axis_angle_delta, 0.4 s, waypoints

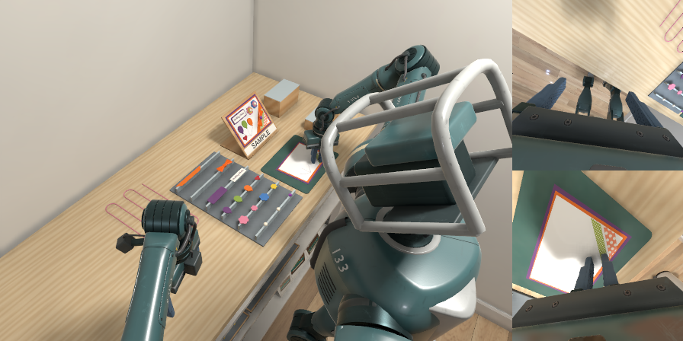R 220 -562 12, 0 1 -100, -87 -49 -1, 16. L 402 111 229, 0 0 -100, 0 -100 0, 110. Base. Camera 173 421 920, 18 -68 -71, -96 -29 2

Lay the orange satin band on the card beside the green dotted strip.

right position: 3.2 1.6 2.9; rotation: 0.09 0.06 -0.99 4.3; gripper: 2.4
left position: 0.0 -0.1 0.0; rotation: 0.83 0.55 0.13 0.1
